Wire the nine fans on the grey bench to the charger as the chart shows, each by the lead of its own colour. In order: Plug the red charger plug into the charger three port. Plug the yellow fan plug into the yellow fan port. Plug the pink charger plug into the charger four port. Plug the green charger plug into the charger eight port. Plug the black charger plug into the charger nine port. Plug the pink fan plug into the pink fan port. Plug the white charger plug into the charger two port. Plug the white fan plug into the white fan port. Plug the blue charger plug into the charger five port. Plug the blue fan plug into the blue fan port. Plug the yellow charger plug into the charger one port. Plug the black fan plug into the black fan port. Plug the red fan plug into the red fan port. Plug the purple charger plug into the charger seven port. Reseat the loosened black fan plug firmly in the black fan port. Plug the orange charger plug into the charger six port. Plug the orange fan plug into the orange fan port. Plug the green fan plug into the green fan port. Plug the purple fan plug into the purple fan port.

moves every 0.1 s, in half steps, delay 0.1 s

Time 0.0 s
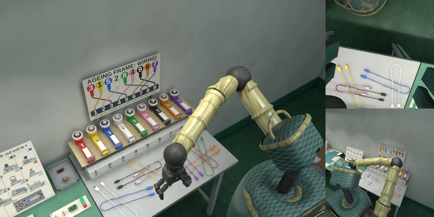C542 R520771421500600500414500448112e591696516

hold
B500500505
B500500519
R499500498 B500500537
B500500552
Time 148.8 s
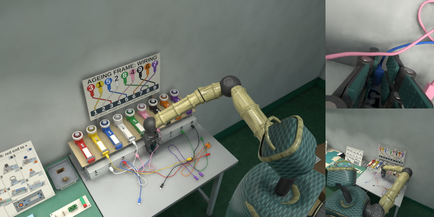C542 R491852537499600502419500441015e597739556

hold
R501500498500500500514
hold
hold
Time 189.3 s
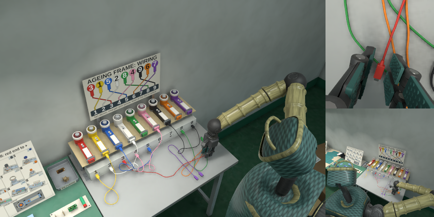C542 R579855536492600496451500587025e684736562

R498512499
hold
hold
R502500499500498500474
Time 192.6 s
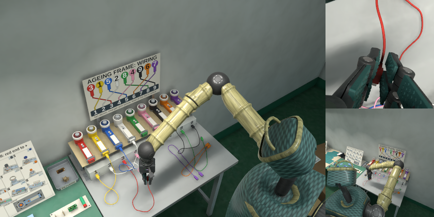C542 R484832472502600497401501489012e571723536

R380482509503464503500
R381478521503466503500
R380478525503466503500
R381480527503464503500
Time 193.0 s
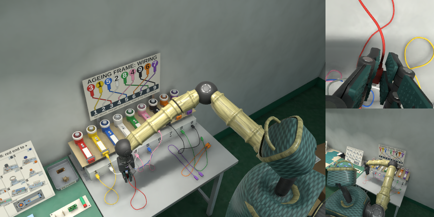C542 R461828474502600497406501466012e561729529

R381478529505466503500
R382482533505472503500
R387486536503480503500
R407500540503490503500
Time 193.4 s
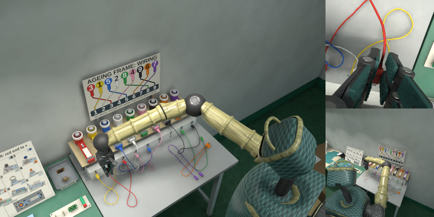C542 R435824479502600499417501444012e547737517

R427512545503496503500
R455516540
R477516529
R491508519
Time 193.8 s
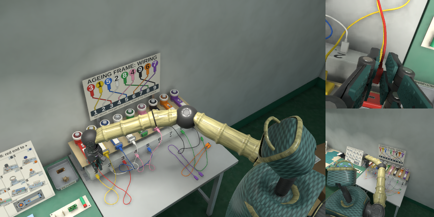C542 R420827487501600499419501442012e537748504

hold
hold
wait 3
R501500502
hold
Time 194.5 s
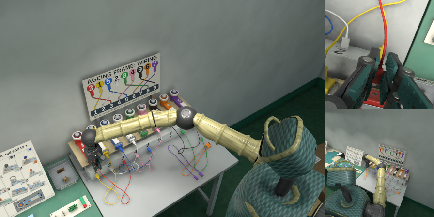C542 R420828489501600500419501442012e537748505

hold
hold
R494500502502500501500
R489502505506498500500
R489502505508498498500
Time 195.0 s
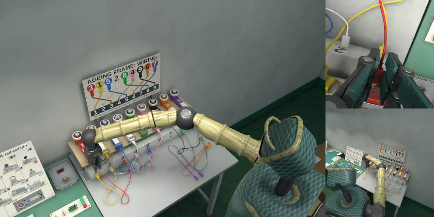C542 R419828489500600501419501442012e537748504

R488502503506500498500
R491500505504500501500
R495500505
R496500507
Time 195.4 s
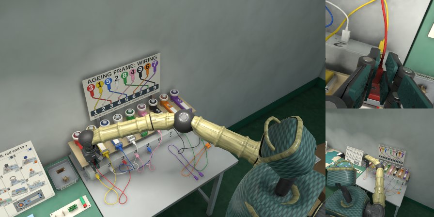C542 R417828490501600505419504441012e534749500

R495500505
R493498506
R492496508
hold
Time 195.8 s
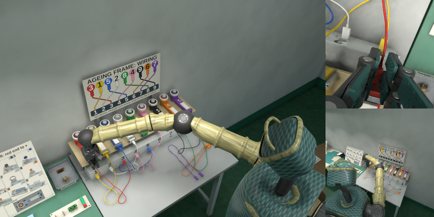C542 R416828491501600505419504441012e534750499

R496498507
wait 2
R494498510
R492500515
R490500515
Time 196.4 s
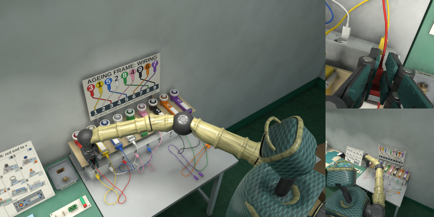C542 R416828492502600504419504441012e533751498

R490500515505500503500
R491502513508500506500
R493502512511500509500
R494502510506500507500
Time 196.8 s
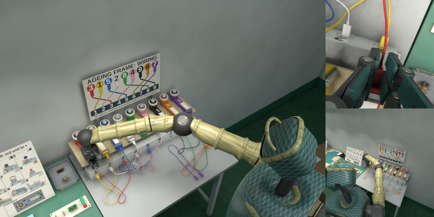C542 R415829492501600506419504441012e533752497

R496500507
R499498502500500500500
R502498499
R502498499500500500500
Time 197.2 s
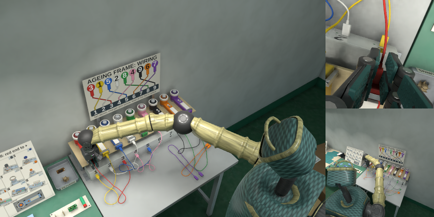C542 R415829492500600507419504441012e534750499

hold
hold
R502498499500502500514
hold
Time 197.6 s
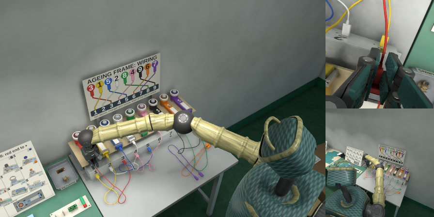C542 R415829492500600507419504441012e534750499

hold
R500500500
R501494498
R506480490
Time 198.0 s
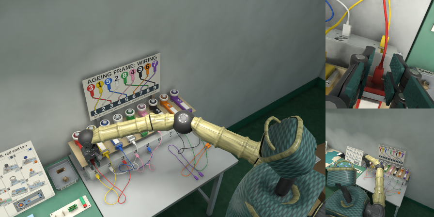C542 R416829492500600507419504442026e534750499

R520470488
R541472491e530454541
R566482498498506501500e545448564
R588496502498516499500
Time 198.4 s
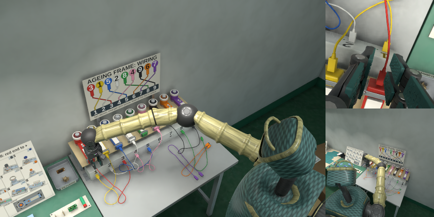C542 R424823490499600507418503443026e540740508

R604506508498534499500
R608510509498554499500
R612510508496566499500
R610510509496570499500
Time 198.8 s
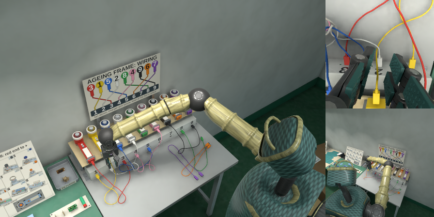C542 R444824492501600506405503469026e552733521

R611512511498572499500
R611510511498574499500e569454545
R611510511498574501503e570454541
R608510509498572501500e571458538
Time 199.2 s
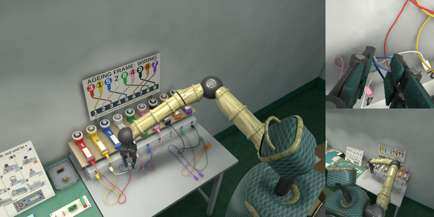C542 R472827494503600504405501530029e571720535

R608512509496572499505e570460534
R610510509498574501500e573456530
R610510509498574501505e572460526
R610510509498572501500
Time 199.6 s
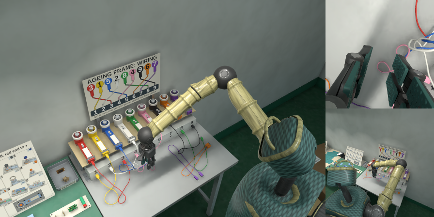C542 R496829496502600501435501576039e587711542

R609510511498572501505
R608510509500572500500
R608510509499572498505
R608510509499572498500
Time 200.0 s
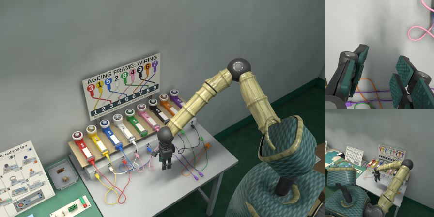C542 R520831498502600500485501599050e603702546

R607510510500572500506
R608510509500572500500
R608510509500570500505
R608512509502570499500
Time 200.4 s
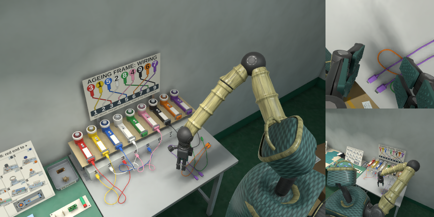C542 R541834500500600499532501595059e615696547

R602522507501564498504
R593538507501552498500
R574552506501536498500
R549562503499518498500
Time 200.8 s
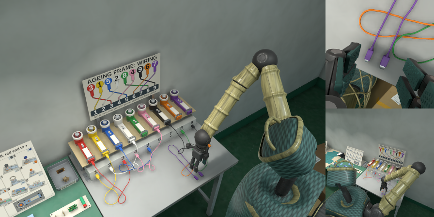C542 R563840502500600500570500572066e628693548

R525558501
R511542501502502499500
R504524501
hold
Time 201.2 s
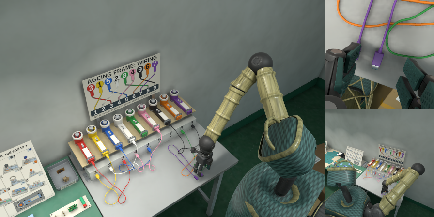C542 R568851503500600500574500567066e626699551

hold
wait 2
R499500498
R498502501500500500463
R491508505
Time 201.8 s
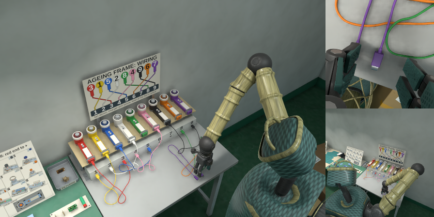C542 R568852503500600500574500567066e625700552

R484514509
R484522509498498501500
R488526508
R495524504
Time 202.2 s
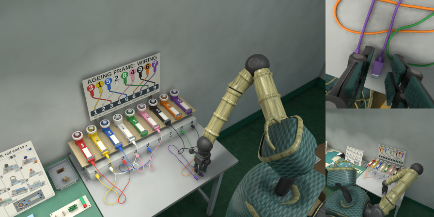C542 R565856505500600499573500568029e622704553

R498518501
R499508498
hold
hold
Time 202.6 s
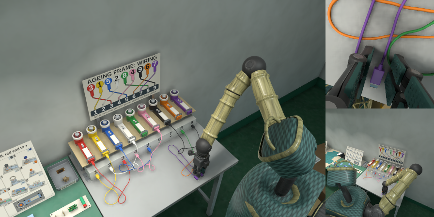C542 R564859505500600499573500568029e620706553

R500500500500500500471
hold
hold
hold
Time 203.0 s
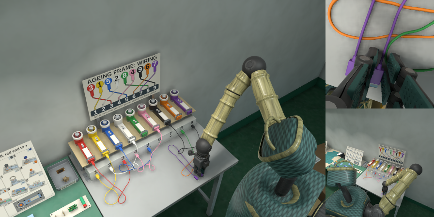C542 R564859505500600499573500568015e620706553

hold
hold
R499484498
R498466501500498500500
R491452507500484500500
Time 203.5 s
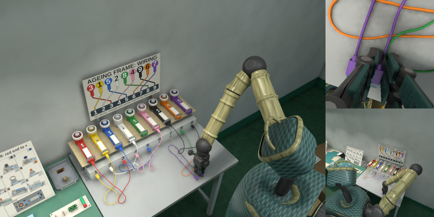C542 R564856505500600499573500568015e622703552

R483448513500466500500e523462485
R472460518500446500500e514474490
R465474524502432499500e502486493
R462484527502424499500e499500498
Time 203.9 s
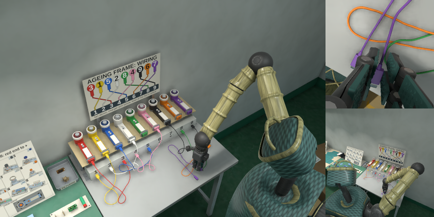C542 R561847508500600499554501584015e625697550

R459488530500422500500
R461492530500420500500
R460496528500420500500
R460498528500422500500
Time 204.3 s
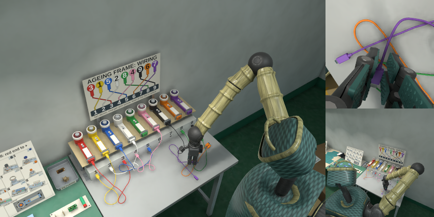C542 R552845514501600500497500600015e625699551

R461498530500422500500
R461498532502420501500
R464496533502422501500
R465492532500422500500
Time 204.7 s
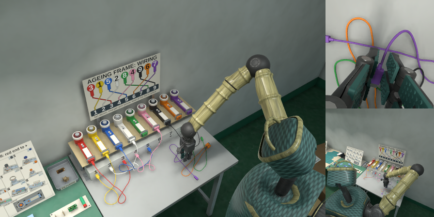C542 R543844521501600500441500580015e624704553

R465490532500422500500
R467486536500420500500
R470484535500420500500
R475480536502420501500
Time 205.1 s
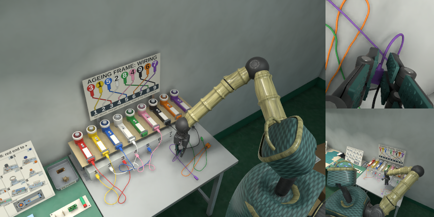C542 R536842528501600500406500533015e625709556

R477476537502420501500
R481472536500422500500
R486470539500424500500
R488460547502438499500
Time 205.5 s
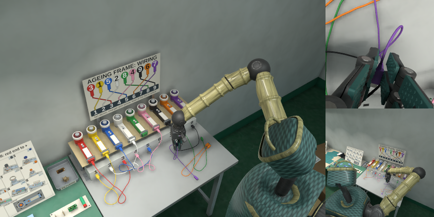C542 R530836538500600500406500466015e630714559

R490456553502458499500
R490468553500478500500
R492492546
R494524531
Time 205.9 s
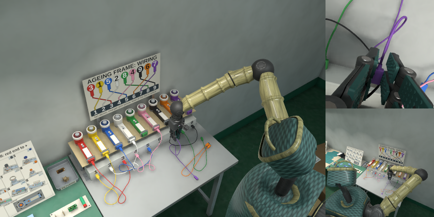C542 R528829548499600500419500442015e634714559

R496554516
R495574505
R499584504
R513570515
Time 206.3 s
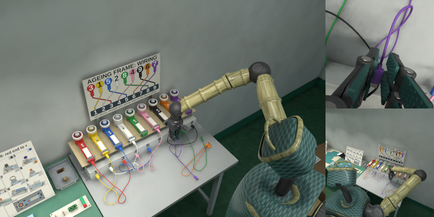C542 R527839553500600500419500442015e630720561

R524548527
R525524528
R520512521
R510504512
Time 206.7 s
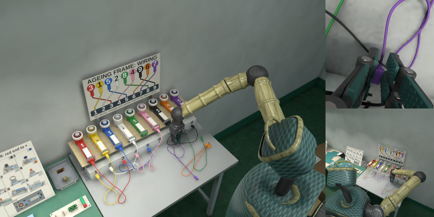C542 R531851558499600500419500442015e631726563

hold
hold
hold
hold
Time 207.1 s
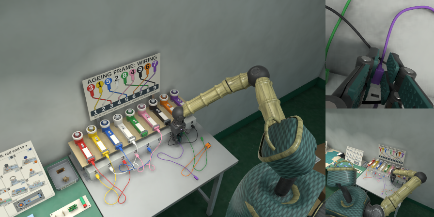C542 R532851559499600501419500442015e632727563

hold
R499498498
hold
hold
R499500498
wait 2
R494500500502498499500
R488500501
R485500504504500501500
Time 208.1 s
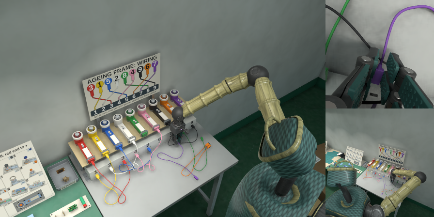C542 R531851559499600501419500441015e632727563

R487500506504500501500
R491498505
R495498504
R495500505
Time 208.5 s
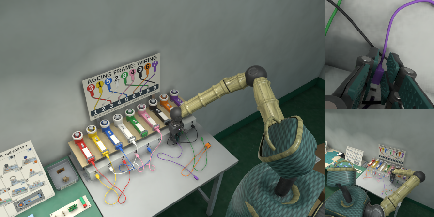C542 R529851560499600503419501441015e629726563

R493500506
R492498508
R492498508
hold
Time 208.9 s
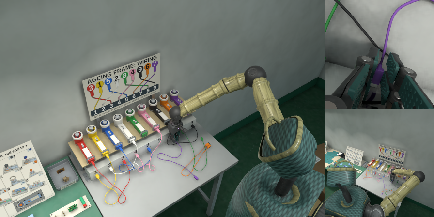C542 R528851562500600503419501441015e628727563

hold
R491500511
R488500516
R488500516
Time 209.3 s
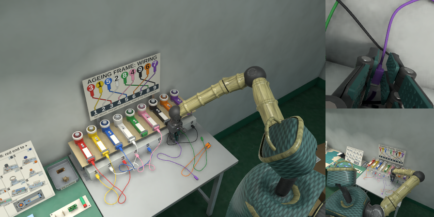C542 R527851562500600502419501441015e627728563

R488500516505500503500
R491502513508500506500
R493502510510500507500
R494502508505500505500
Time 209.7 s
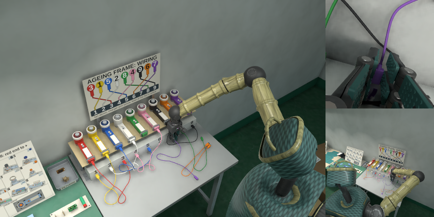C542 R527852563498600505419502441015e627727563

R495500505
R498498501500500500500
R501498498
R501498496500500500500
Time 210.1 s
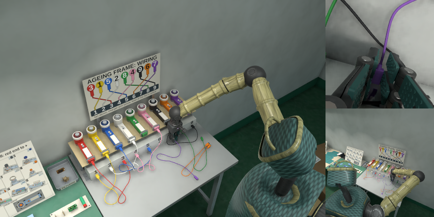C542 R527852563498600505419502441015e628727563

hold
hold
R501498496498498501514
hold
R501498496500500500500
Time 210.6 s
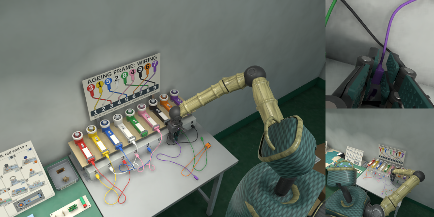C542 R527852563498600505419501441021e628727563

hold
R501492498
R505478495
R500470484
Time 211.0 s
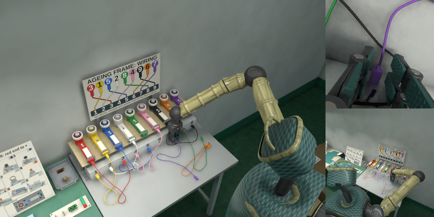C542 R527851562498600505419501441029e628726563

R489474468
R481474462
R480466464
R488450472
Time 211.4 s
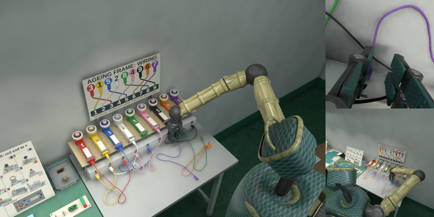C542 R526845557498600505419501441029e628722561

R496428485e511458489
R506424484
R517442470
R528472453499506498500
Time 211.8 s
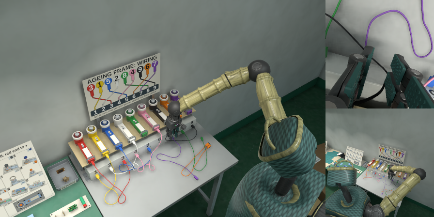C542 R525830551498600505419501441029e632713559

R539496437499514498500
R540512435500532500500
R530512444498556501500
R525512456498572499505
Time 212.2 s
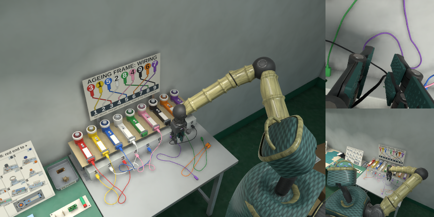C542 R533829538498600505410501457029e634708557

R523512463498580499500
R521512463498580501508
R523512463498578501500
R522512461498580501504
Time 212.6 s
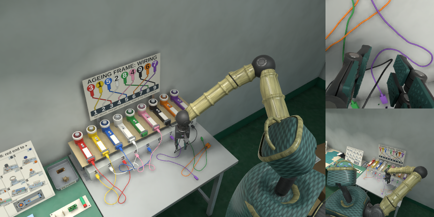C542 R538832531501600504400501508039e632705555

R523512463498580501500
R521510463498578501505
R522510461499578502500
R523510463499580502505
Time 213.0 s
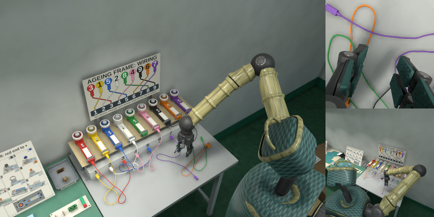C542 R543835522502600502423501564049e629701553

R523512463498580501500e483476482
R523512463500578500504e478474481
R520512461501580502500e479478483
R520514461499578502505e477480484
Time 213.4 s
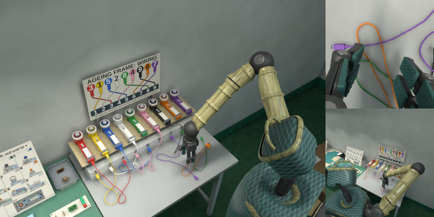C542 R548837514502600500473500596058e626696549

R521516465500578500500e472480481
R519518466500578500500
R519520466501578502503
R518526468501566502500
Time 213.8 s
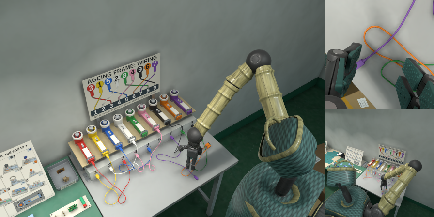C542 R553841506501600500533500594063e619692545

R519538466500548500500
R515542473500528500500
R510534483
R504522493
